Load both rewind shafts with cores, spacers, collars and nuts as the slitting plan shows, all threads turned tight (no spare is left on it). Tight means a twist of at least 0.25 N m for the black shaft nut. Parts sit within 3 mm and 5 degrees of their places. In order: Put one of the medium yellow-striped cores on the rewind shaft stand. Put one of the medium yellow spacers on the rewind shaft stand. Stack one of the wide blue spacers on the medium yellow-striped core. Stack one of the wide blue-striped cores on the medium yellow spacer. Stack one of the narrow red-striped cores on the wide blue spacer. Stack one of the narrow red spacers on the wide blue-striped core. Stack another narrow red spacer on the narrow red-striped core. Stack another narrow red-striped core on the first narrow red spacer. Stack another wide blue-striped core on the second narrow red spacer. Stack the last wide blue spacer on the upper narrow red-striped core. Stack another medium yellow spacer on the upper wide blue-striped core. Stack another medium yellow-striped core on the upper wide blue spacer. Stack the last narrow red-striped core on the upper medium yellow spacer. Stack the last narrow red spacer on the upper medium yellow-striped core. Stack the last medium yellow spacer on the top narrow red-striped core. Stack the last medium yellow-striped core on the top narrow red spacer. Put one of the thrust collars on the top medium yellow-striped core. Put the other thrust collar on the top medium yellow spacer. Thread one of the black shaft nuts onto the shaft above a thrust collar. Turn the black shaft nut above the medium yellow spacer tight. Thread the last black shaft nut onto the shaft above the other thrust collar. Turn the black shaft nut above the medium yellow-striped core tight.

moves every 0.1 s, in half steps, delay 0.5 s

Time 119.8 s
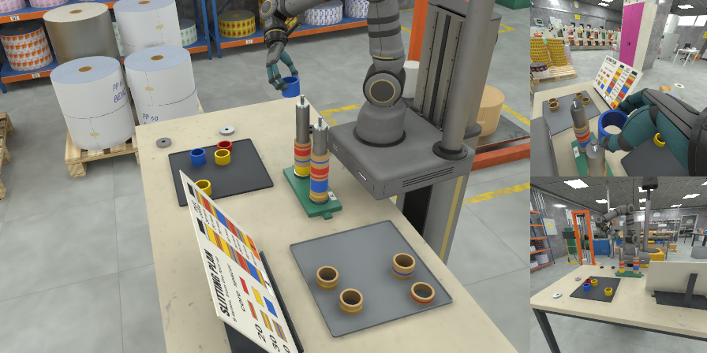C536 R511635541548578461437500422042t513510604i518565605m503565605e563573544

hold
hold
R498522500
R498544500
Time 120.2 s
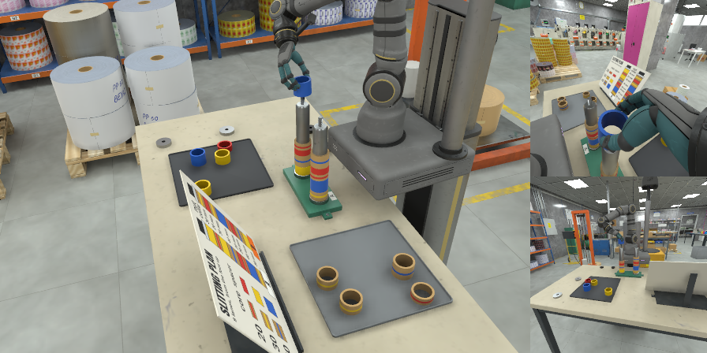C536 R516635540550578462439500421042t513510604i518565605m503565605e569573542

R498562500
R498566500
R498576500
R498590500
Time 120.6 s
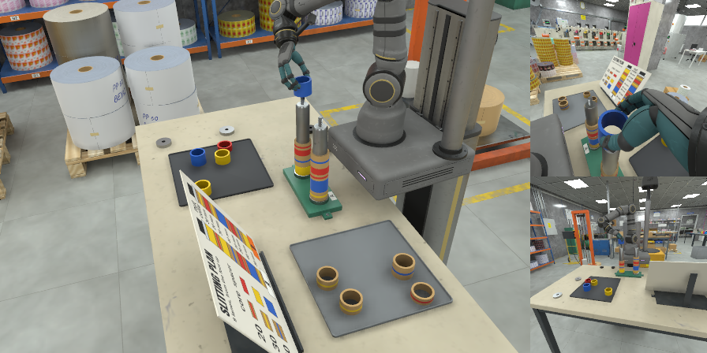C536 R517635540550578462439500420042t513510604i518565605m503565605e569573542

R498602500500500500500
R500604500
R500594500
R500580500
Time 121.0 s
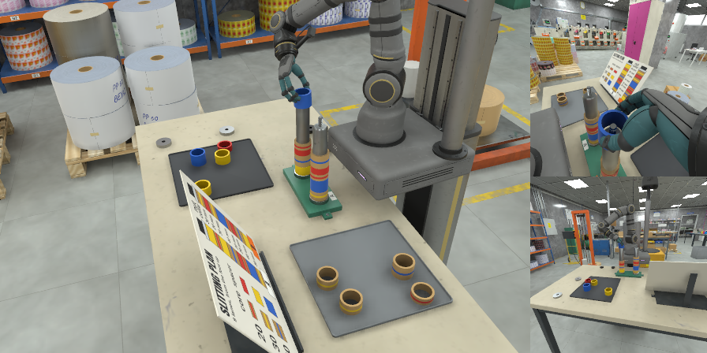C536 R517646540550578462439500420042t513510604i518565605m503565605e565573543

R498558500
R498540500t500517498i500490498m501493498
R498522500t500506500i500497500m500498500
Rt500499500i500501500m500501500
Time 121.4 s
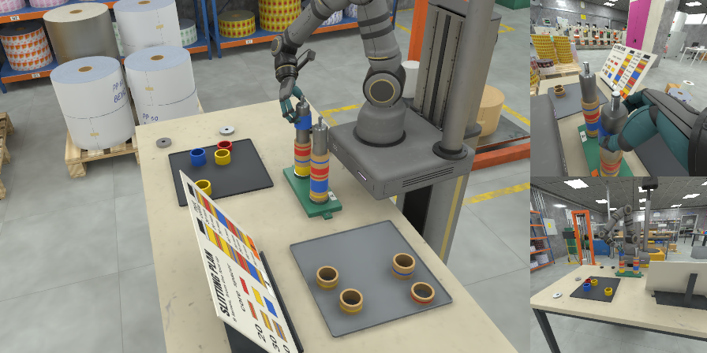C536 R517663540550577462440500420042t513510604i518564605m503565605e555575547

Rt500499500
Rt500499500i500502500m500502500
Rt500498500i500502500m500503500
Rt499495500i500507500m500507500
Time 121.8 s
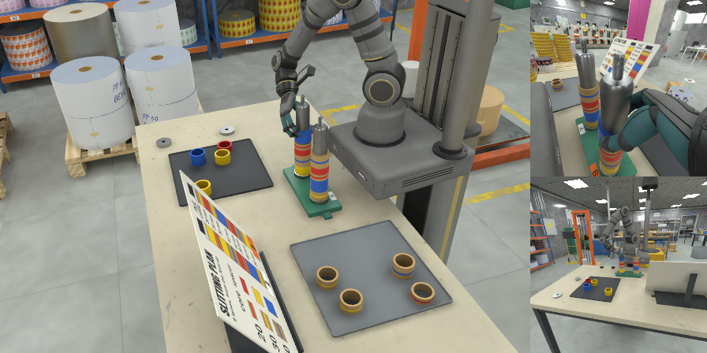C536 R517673540550578462440500420042t513509604i518564605m503565605e547578550

Rt499491500i500511500m500511500
Rt499494500m500509500
Rt500497500
Rt500501500
hold
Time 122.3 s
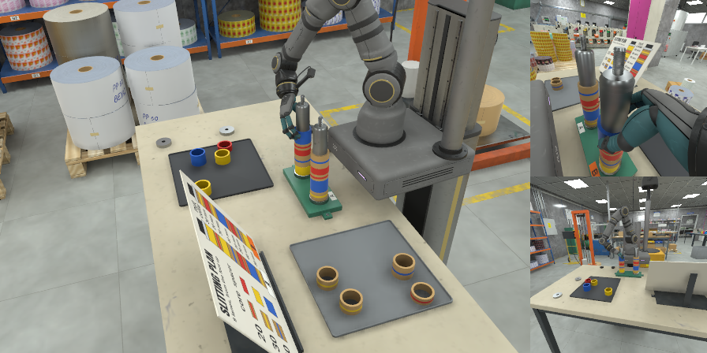C536 R517674540550578462440500420047t514507605i518567606m503567605e546579550

hold
R476494517500502500500
R451492536500506500500
R424498554500518500500
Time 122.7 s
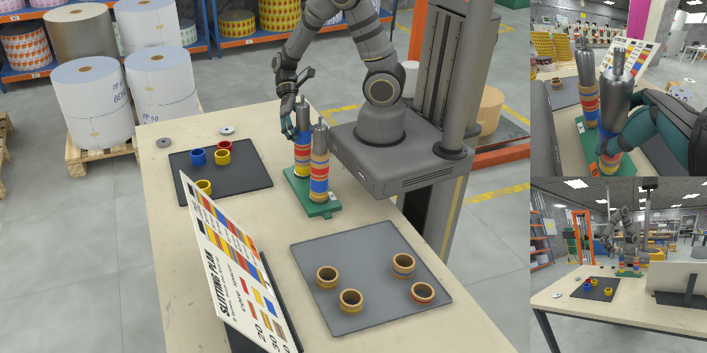C536 R516674540550578462440500420064t513501605i518578606m503578605e546579550

R409510560500530500500
R405520560500540500500
R407528558500546500500
R410532557500548500500
R410534557500548500500
R407534558500548500500
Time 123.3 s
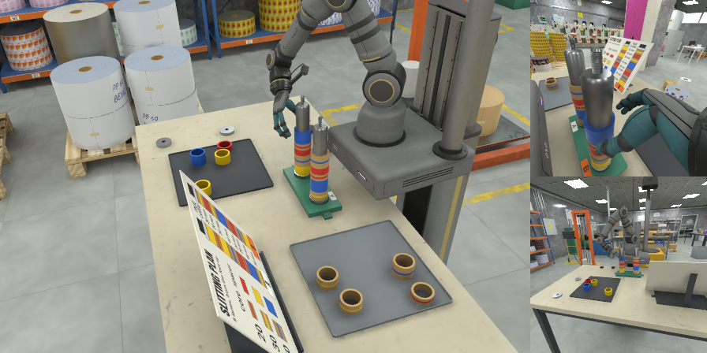C536 R510673545549578460437500423064t513501605i518578606m503578605e543581552

R409536559500550500500
R410538557500550502500
R410540555500550502500
R410540555500550502500
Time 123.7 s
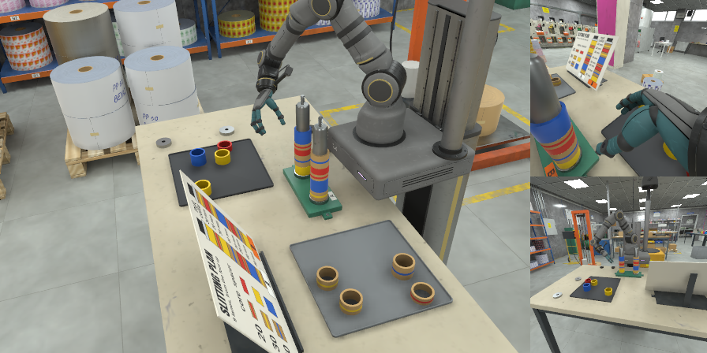C536 R494677555538577449420500440064t513501605i518578606m503578605e535587558

R410542555500548500500
R412546551500546500500
R420550542500542500500
R442548523500532502500
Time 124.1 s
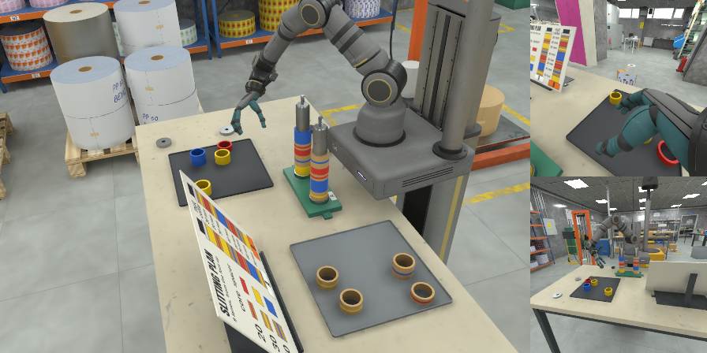C536 R478683565523577440406501465064t513501605i518578606m503578605e529594563

R465542505502520502500
R484528498
hold
R498504498500502500500
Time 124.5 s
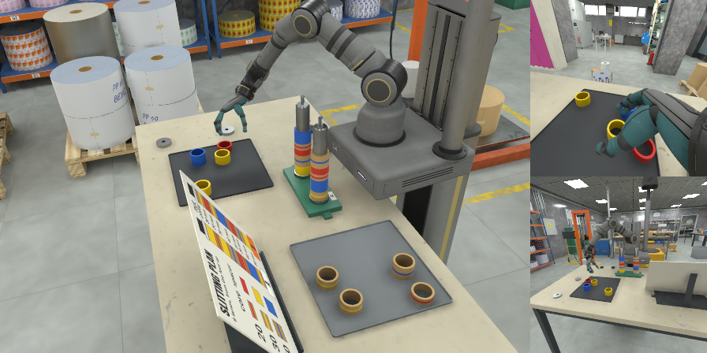C536 R462690574506576436400501492064t513501605i518578606m503578605e525602567

hold
hold
R499516490
R498532482
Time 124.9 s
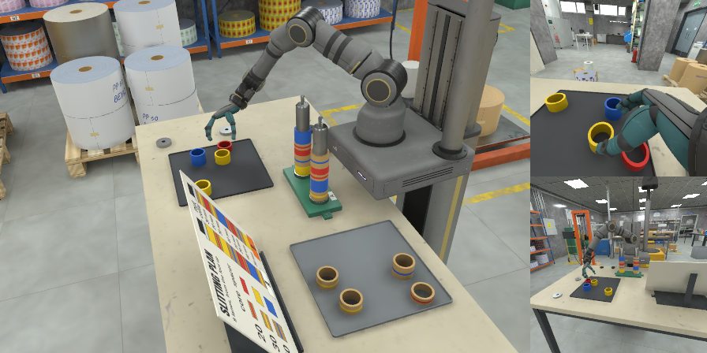C536 R454697576496576436400500506064t513501605i518578606m503578605e522608569

R497546473
R498550471t500502500i500498500m500497500
R497544475t500504500i500496500m500495500
R498534482t500504500e487520494
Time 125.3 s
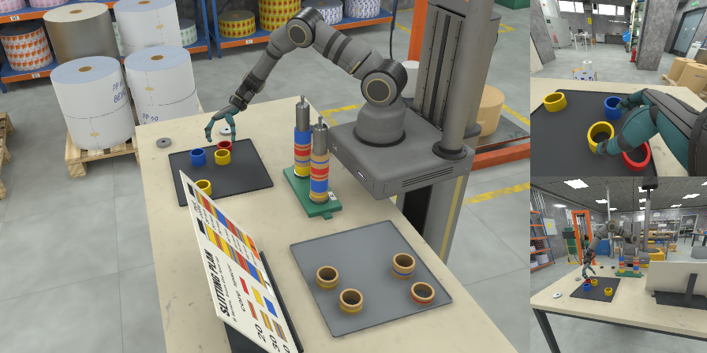C536 R454698576496576436400500507064t513501605i518578606m503578605e522608569

R497518490t500504500i500496500m500495500
Rt500504500i500496500m500495500
Rt500504500i500496500m500495500
R500500500t500504500i500496500m500495500
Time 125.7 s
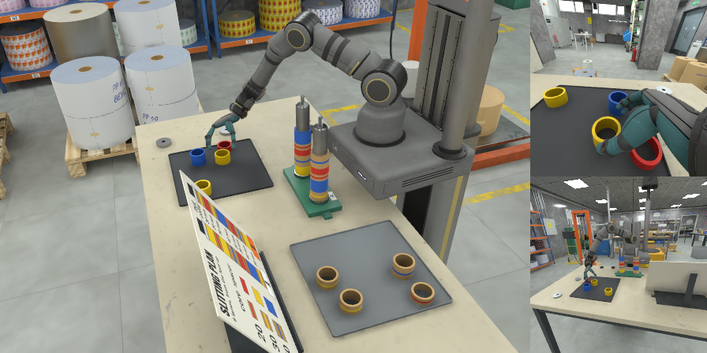C536 R453704573496576436400500507064t513501605i518578606m503577605e520612569

Rt500504500i500496500m500495500
Rt500504500i500495500m500495500
Rt500499500i500495500m500500499
Ri500495500m500501500
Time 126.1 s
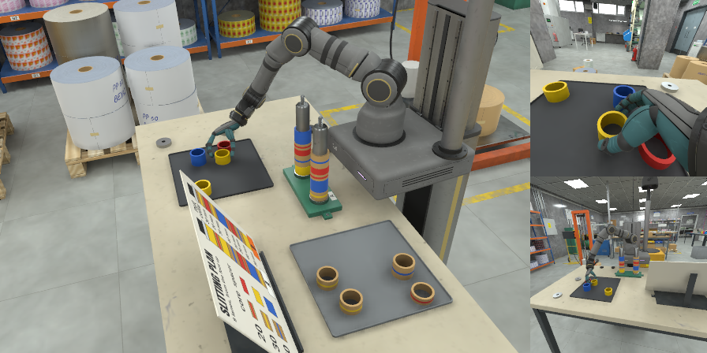C536 R453709570496576436400500507054t513506605i518573606m503571605e518614568

Rt500504500i500498500m500498500
Rt500513499i500494499m500495500
Rt501522497i500490498m500492498
Rt501522496i499488497
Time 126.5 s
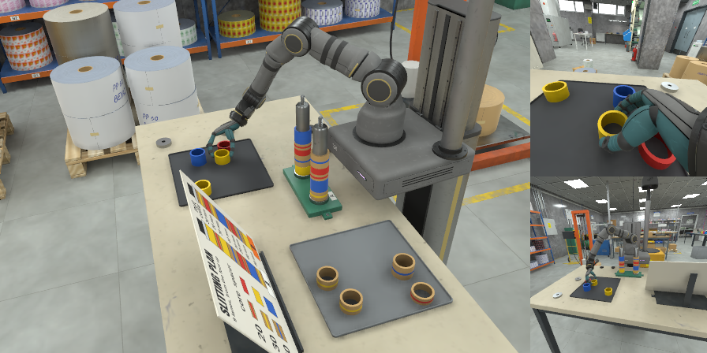C536 R453709570496576436400500507046t513508605i518568606m503567606e518614568

Rt501523496i499486497m500491498
R500494500
R503472496500498500500
R509442491500494500500
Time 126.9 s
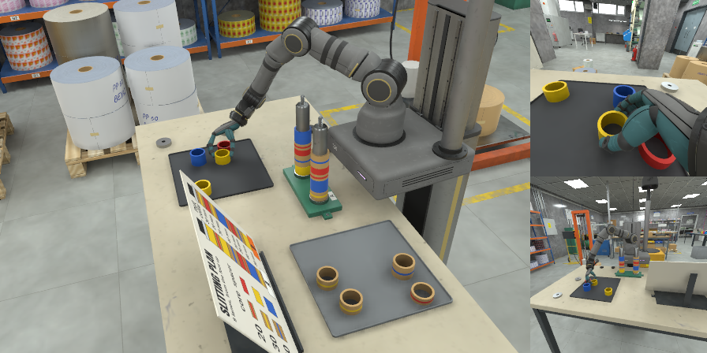C536 R453709570496576436400500507044t513509605i518565606m503566606e518614568

R526416475500482500500
R544402457500470500500
R558398443500460500500
R567402434500456500500
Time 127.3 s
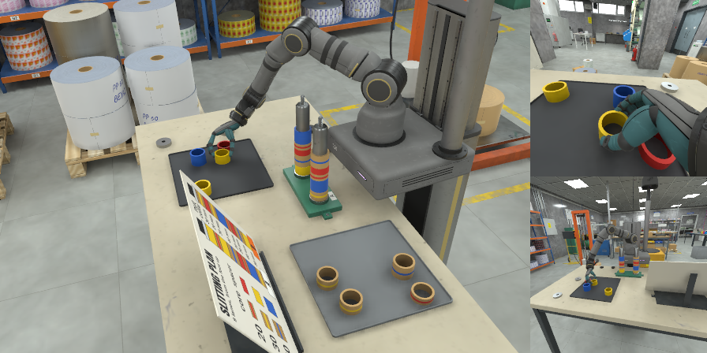C536 R453708570496576436400500507042t513510604i518565605m503566605e518614568

R572406431498452498500
R574410429498450498500
R576412429498450498500
R578412428498450498500
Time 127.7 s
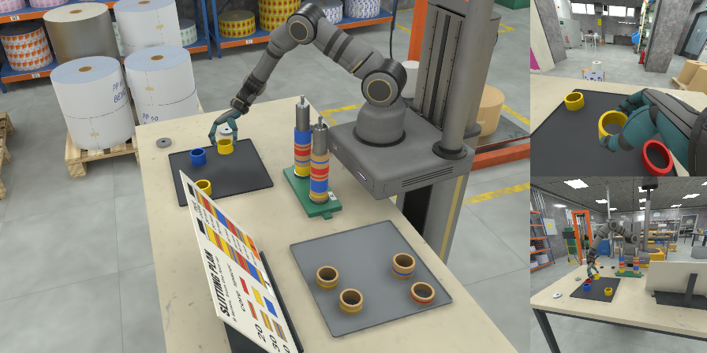C536 R458695565502577436400500496042t513510604i518565605m503566605e522605565

R578410428498450498500
R578410428500450498500
R578410430500450498500
R578410430498452498500
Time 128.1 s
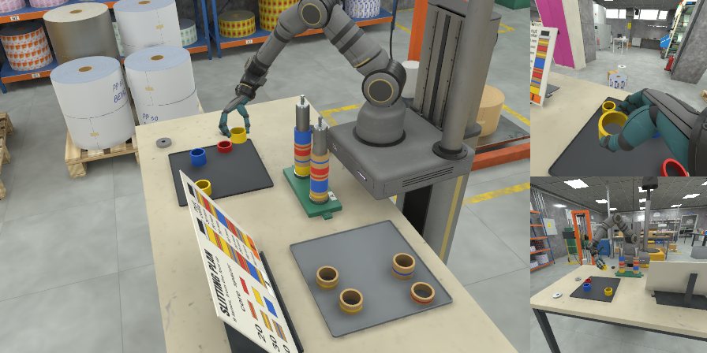C536 R471679554520577439405500469042t513510604i518565605m503566605e529592559

R578410428498452498500
R580412428498452498500
R584418427500450500500
R586428427498450498500
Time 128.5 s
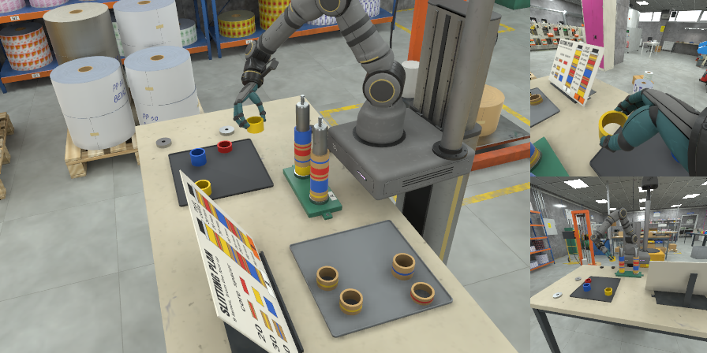C536 R485663542536577447418500443042t513510604i518565605m503566605e539583552

R587440425498450498500
R589454425498452498500
R586466429500454498500
R581480436500458498500
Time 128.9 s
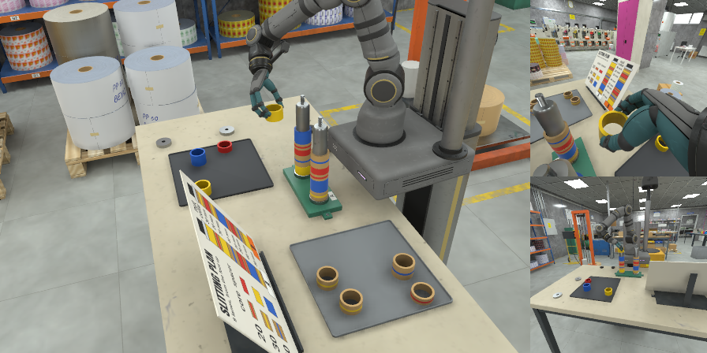C536 R499648530549577459436500423042t513510604i518565605m503566605e551576545

R563490448500466498500
R543498463498476500500
R523502479498486500500
hold
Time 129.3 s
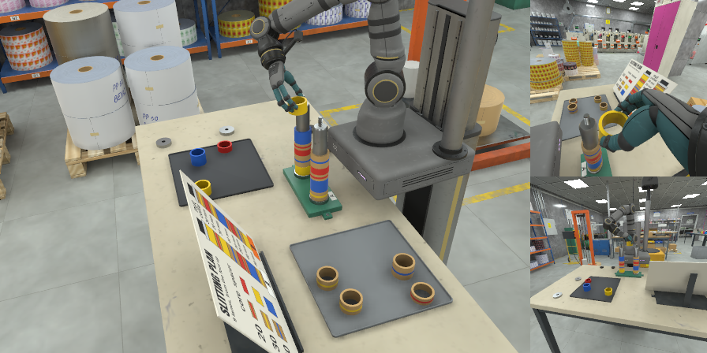C536 R514638517559577475461500408042t513510604i518565605m503566605e563573541

hold
hold
hold
hold
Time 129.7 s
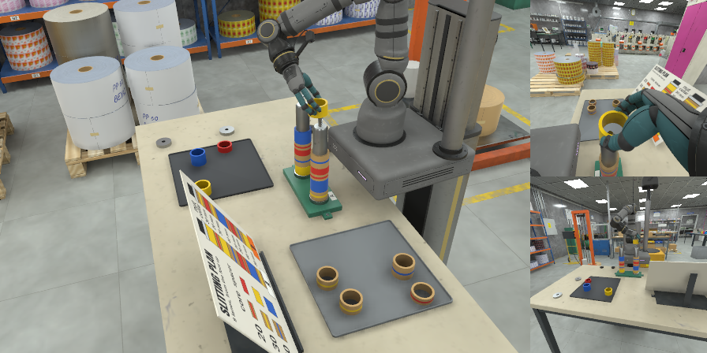C536 R525637509563577487479500402042t513510604i518565605m503566605e570573539

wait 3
R498522502
R499544504
R499562504
R500566502
R498574500
R498582500
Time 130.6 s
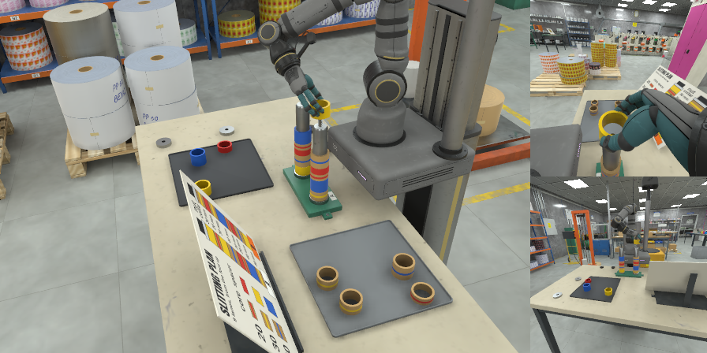C536 R525637509563577487480500402042t513510604i518565605m503566605e570573539

R500582502
R500574502
R498558502
R498540500t501516498i500490499m501493499
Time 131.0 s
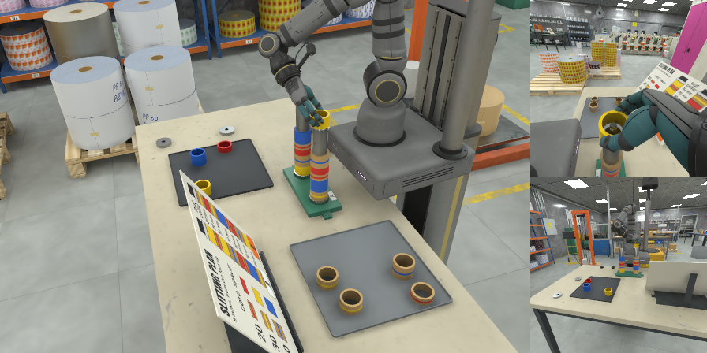C536 R526646509563576487480500402042t513510604i518565605m503566605e566573539

R498522500t500506500i500497500m500497500
Rt500499500i500501500m500501500
Rt500499500i500501500m500501500
Rt500498500i500502500m500502500
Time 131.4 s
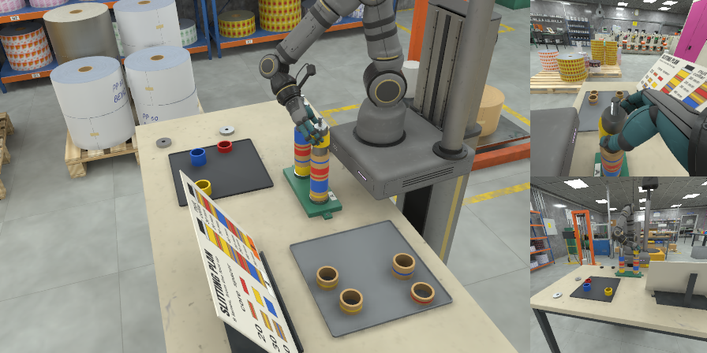C536 R526660509563576487481500402042t513510604i518565605m503566605e557574539

Rt500498500i500502500m500502500
Rt500495500i500506500m500507500
Rt500492500i500510500m500510500
Rt500494500
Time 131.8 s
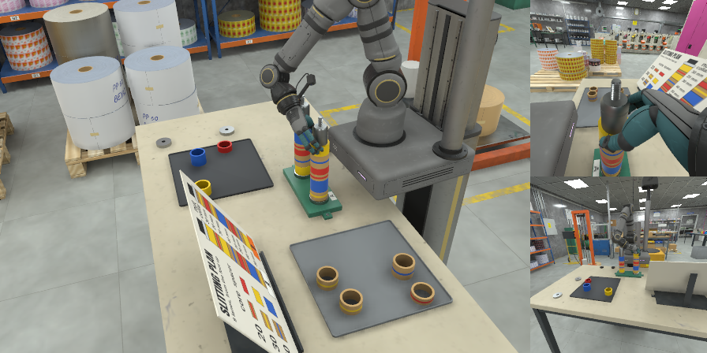C536 R526665509563576487481500402044t513509605i518566605m503566606e553575540

hold
hold
hold
R469496504
R441494500
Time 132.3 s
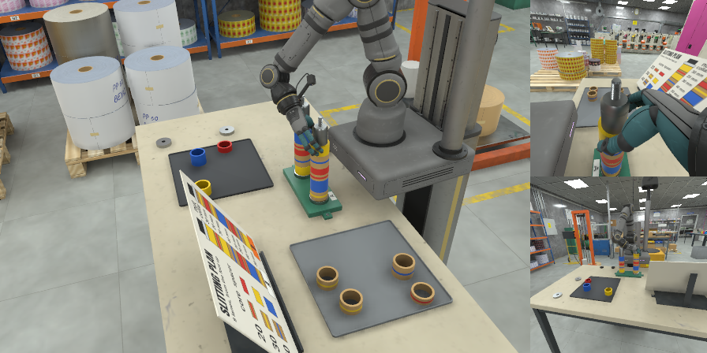C536 R526665509563577487481500402059t513502605i518574606m503575606e553575540

R419504475500498500500
R415522438500496500500
R432538404500494500500
R455546383
R479550374
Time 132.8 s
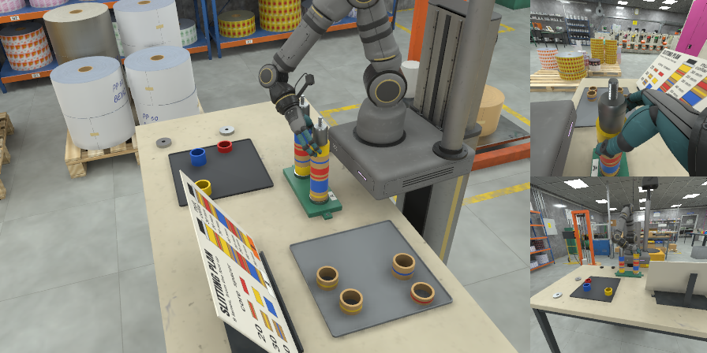C536 R523665509563577487481500402064t513500605i518577605m503578606e553575540

R495550370
R505550370
R511550370
R513550371500504502500
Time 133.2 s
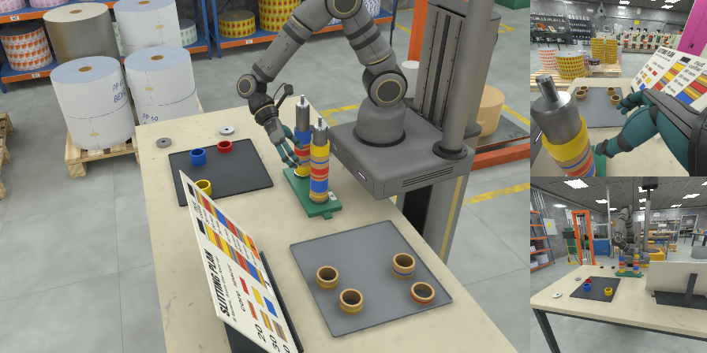C536 R510668499564576489483500401064t513500605i518577605m503578606e540580538

R515552371
R517552371500506502500
R519552373
R522554382500506502500
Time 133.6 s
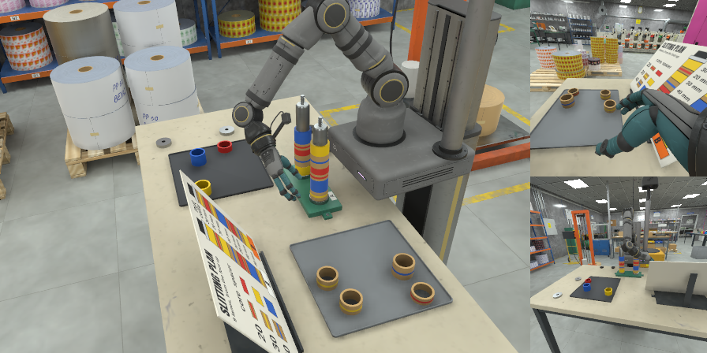C536 R509677477564576490484500401064t513500605i518577605m503578606e532587531

R526556397
R526552427
R522542457498504500500
R513526482
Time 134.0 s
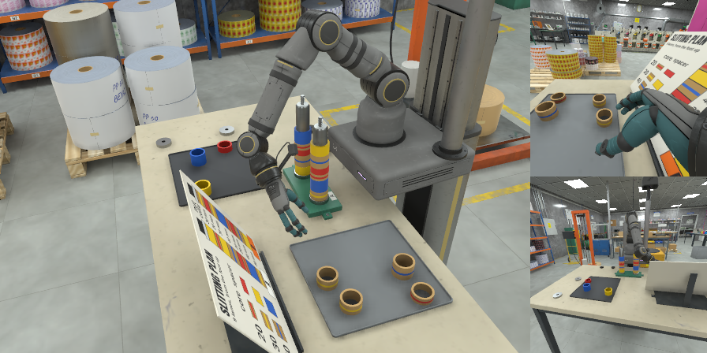C536 R511686454564576489482501402064t513500605i518577605m503578606e526595522

hold
hold
hold
hold
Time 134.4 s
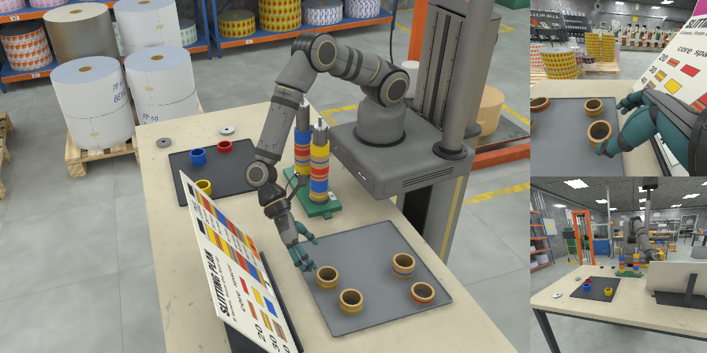C536 R515695438563577488481501402064t513500605i518577605m503578606e522604513

hold
R502498502
hold
hold
hold
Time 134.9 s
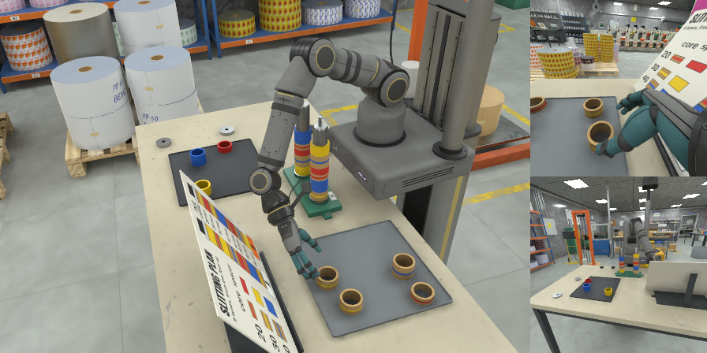C536 R516698436563576487479500402064t513500605i518577605m503578606e521606511

R510514499e503504490
R519530496e498514488
R527546496
R527550496t500502500i500498500m501498500
R523544497t500504500i500495500m501495500
R517532496t500504500
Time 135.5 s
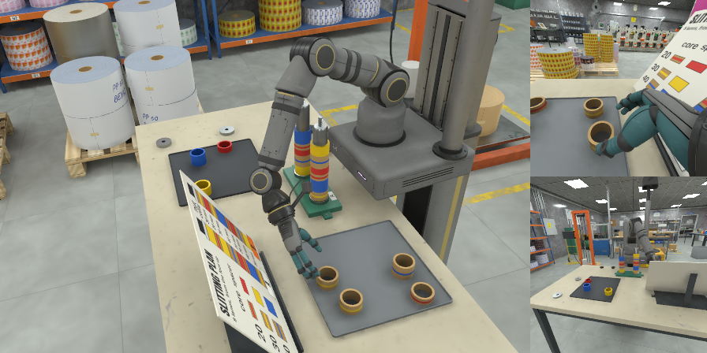C536 R517698436563576487479500402064t513500605i518577605m503578606e521606512

R510518499t500504500i500495500m500495500
Rt500504500i500495500m500495500
Rt500504500i500495500m500495500
Rt500504500i500495500m500495500
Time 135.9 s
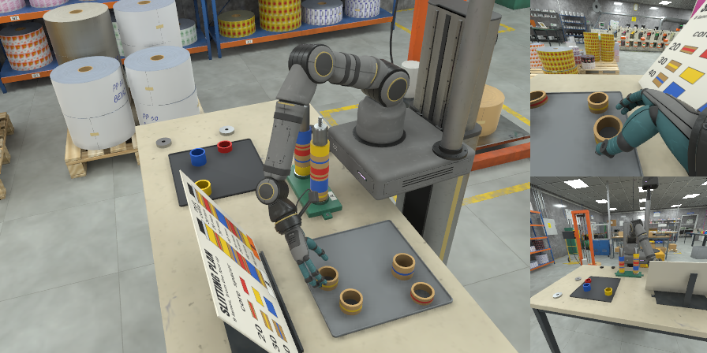C536 R521705435563576487480500402063t513501605i518577605m503577606e520610510

Rt500504500i500495500m500494500
Rt500504500i500495500m500494500
Rt500499500i500495500m500499500
Rt500507500m500498499
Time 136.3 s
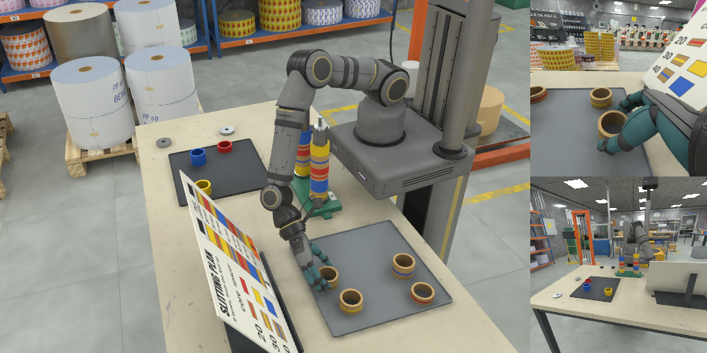C536 R523709435563576487480500402052t513506605i518570605m504571606e519612509

Rt500516498i499493498m500496498
Rt501524497i499489498m500494498
hold
R498494502t501522496i500486497m500491498
R497472504
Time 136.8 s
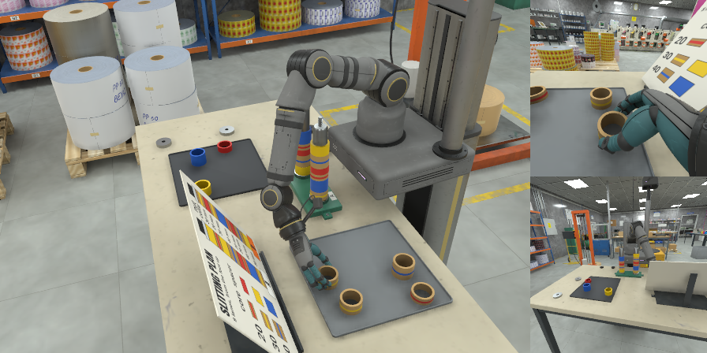C536 R523709435563576487479500402046t513507605i518565606m504566606e519612509

R496446512
R489422537500498502500
R481412564500496500500
R472410587500494500500
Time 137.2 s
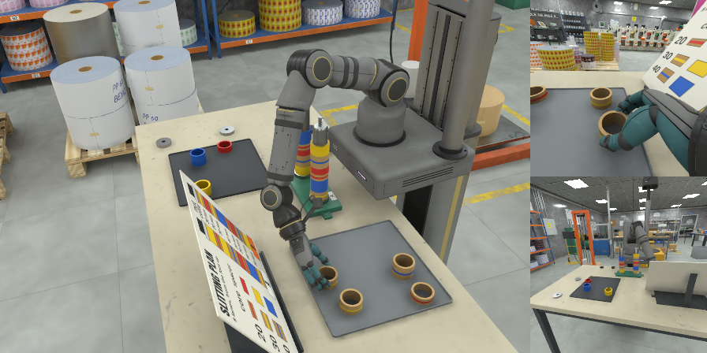C536 R523709435563576487479500402042t513511605i518565605m504566605e519612509

R471414597
R470420603
R472424607500496498500
R469424609
